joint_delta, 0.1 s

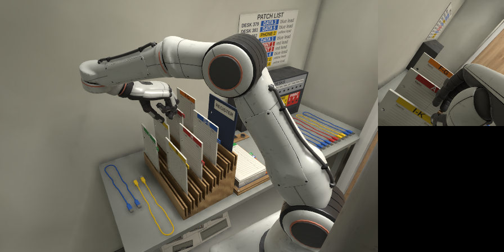R joints -34 29 79 -93 128 75, 605 132 291, 2 -31 -95, 8 -95 32, 12, tips 21 49 177, 33 83 178, 9 83 178, -14 57 94, -31 55 84. Torso joints 503. Base. Camera -100 373 705, 76 -37 -53, -44 -90 -1

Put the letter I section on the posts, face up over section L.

R498510516522473539499m500501501l500500500
